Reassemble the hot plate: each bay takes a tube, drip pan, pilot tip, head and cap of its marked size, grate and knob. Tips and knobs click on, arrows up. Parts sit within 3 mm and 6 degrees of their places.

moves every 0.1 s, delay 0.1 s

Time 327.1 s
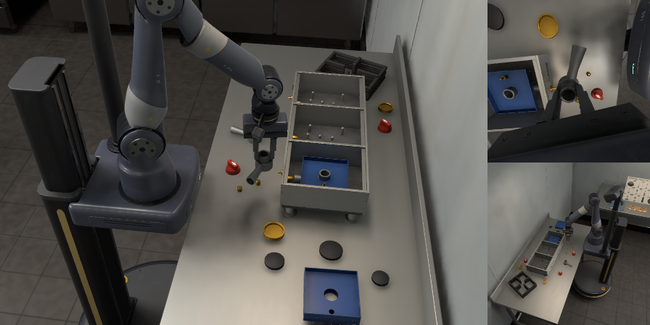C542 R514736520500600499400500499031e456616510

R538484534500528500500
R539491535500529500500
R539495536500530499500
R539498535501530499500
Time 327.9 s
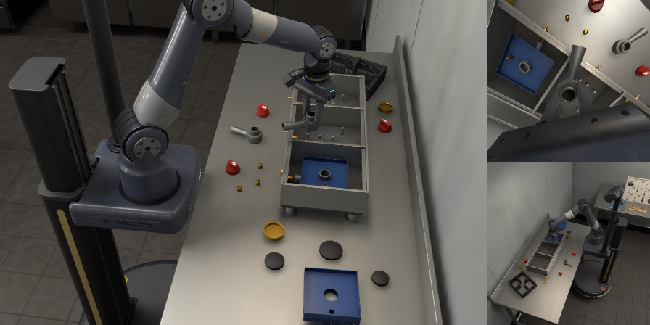C542 R551730554500600499440501580031e485631527

R525535522501519499500
R515539513500512499500
R506535505500505499500
R501520500
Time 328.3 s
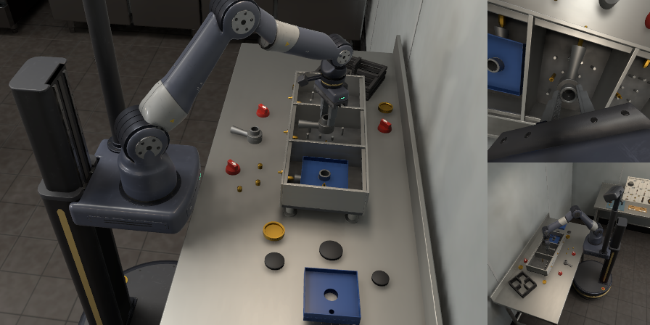C542 R561745562500600499462501593031e496642534

R499506499501501500500
hold
R499498499500500500500
R499499499
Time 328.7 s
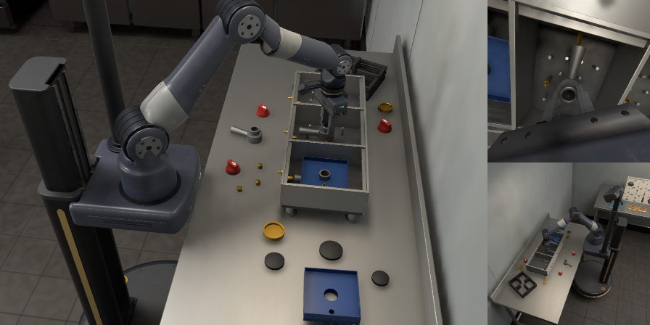C542 R561749563500600500463500593031e496643534

R499506499
R498513499
R498515499
R499512499
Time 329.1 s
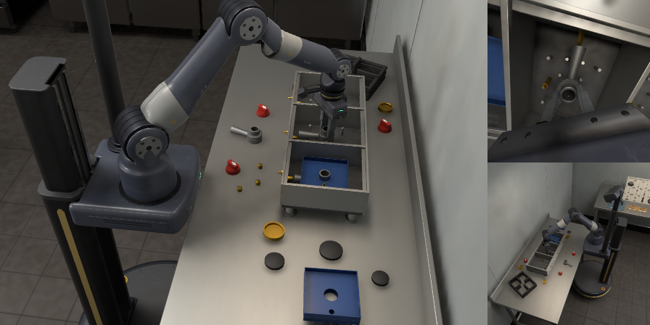C542 R561754563501600499463501593031e498645535

R499507499
hold
hold
R499500499500500500510
hold
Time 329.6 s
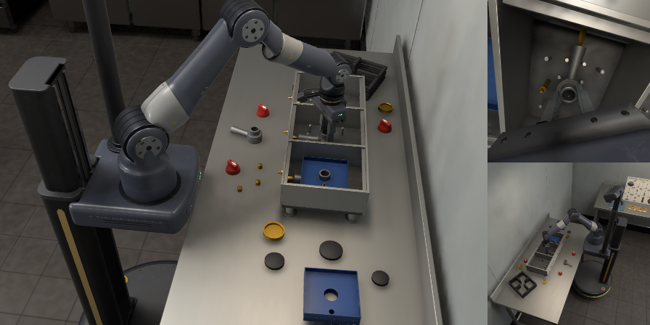C542 R561755563500600499463501593031e499646535

hold
hold
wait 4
R498499499
hold
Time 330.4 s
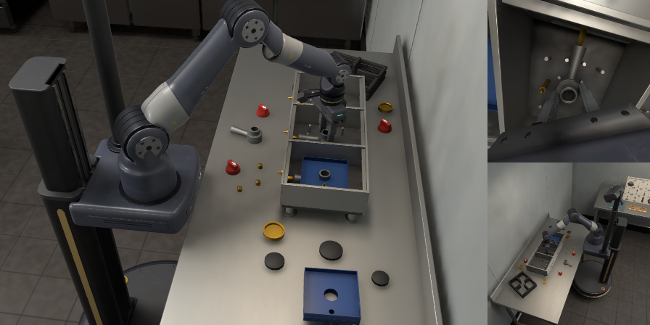C542 R561756563500600499463501593041e499646535

hold
R499498499
hold
R499496498
R497482498
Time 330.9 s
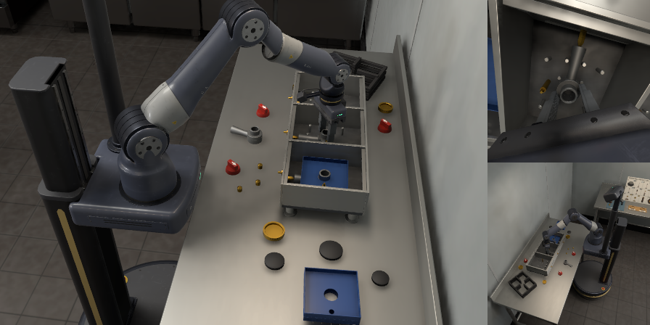C542 R561755563500600499463501593041e499645535

R492467496500499500500
R478469489500496500500
R465478482500493500489
R458485479500491500500
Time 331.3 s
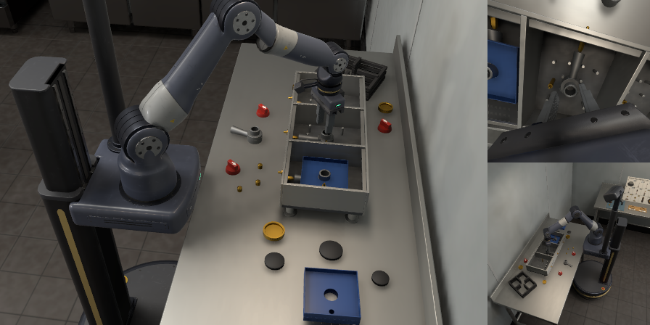C542 R557745560501600499460501592041e492638532

R455488477500489500500
R454491476500488501500
R455493475500487501500
R456495475500486500500
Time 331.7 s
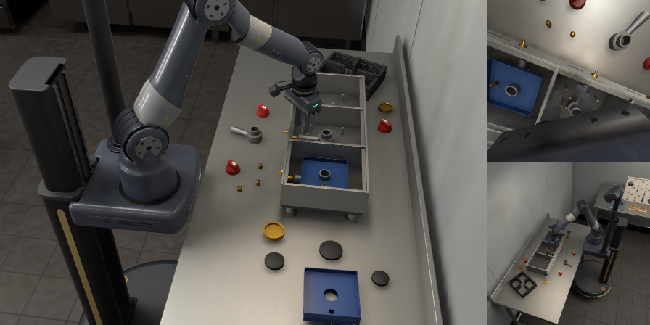C542 R535739550500600500444500583030e474624523

R456497474500484500500
R460501475499483501500
R464507476499483501500
R471516478500483500500
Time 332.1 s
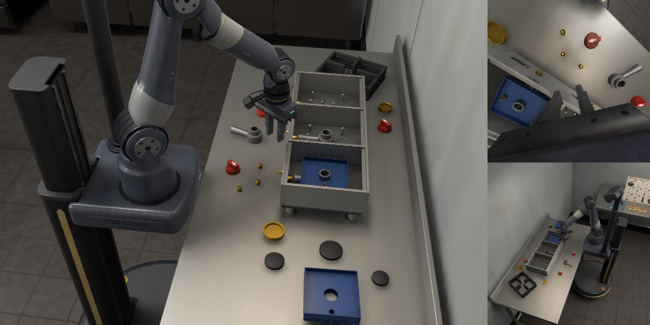C542 R517739539500600499425501567030e462618517

R478526481500483500500
R487537485500484500500
R495544489500486500500
R499541493500491500500
